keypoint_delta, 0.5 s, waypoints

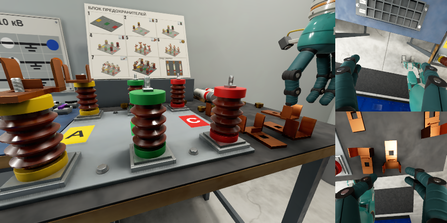R 291 53 272, 0 100 0, 97 0 24, 59, tips 0 -39 145, 12 37 147, -12 37 147. L -535 -154 59, 0 100 -1, 89 0 46, 126, tips 0 75 145, 12 -74 147, -12 -74 147. Base. Camera 144, 0 29 96, 100 0 0

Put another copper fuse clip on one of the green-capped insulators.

R502541498496501503505500504t500500500i500500500m500500500 L500500500 B500500500
